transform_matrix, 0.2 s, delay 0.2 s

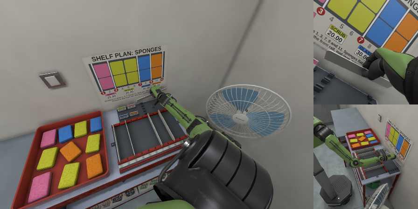R 597 -573 100, 55 -25 -80, 72 -34 60, 0, tips 15 41 124, 24 53 125, 6 56 124, -11 43 56. Base. Head -49 46. Camera 104 -61 716, 46 -52 -72, -75 -66 0
matrix: 0.420 0.724 0.546 0.597 0.907 -0.336 -0.253 -0.573 0.001 0.602 -0.798 0.100; gripper: 0.000; thumb: 0.015 0.041 0.124; index: 0.024 0.053 0.125; middle: 0.006 0.056 0.124; ring: -0.011 0.043 0.056
base: 0.000 0.000 0.000
head: -0.851 0.798

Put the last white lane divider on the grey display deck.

matrix: 0.501 0.713 0.491 0.583 0.865 -0.440 -0.242 -0.583 0.044 0.546 -0.837 0.105; thumb: 0.017 0.054 0.119; index: 0.022 0.048 0.123; middle: 0.005 0.052 0.123
head: -0.850 0.798
